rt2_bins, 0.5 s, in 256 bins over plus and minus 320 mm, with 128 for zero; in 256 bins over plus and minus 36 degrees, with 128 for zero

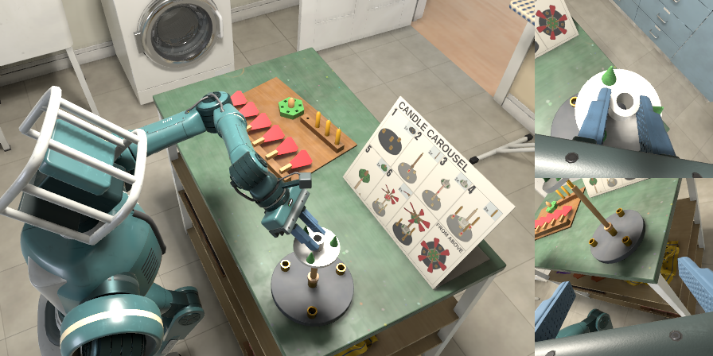R 318 -363 215, 57 65 -50, 58 -75 -31, 110. L 477 -117 281, 55 -47 -69, -64 -77 1, 28. Base. Camera 224 -644 1180, 17 61 -77, 96 -27 0

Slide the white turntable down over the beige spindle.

0 128 128 128 128 128 128 0 134 137 124 128 128 128 254 128 128 128
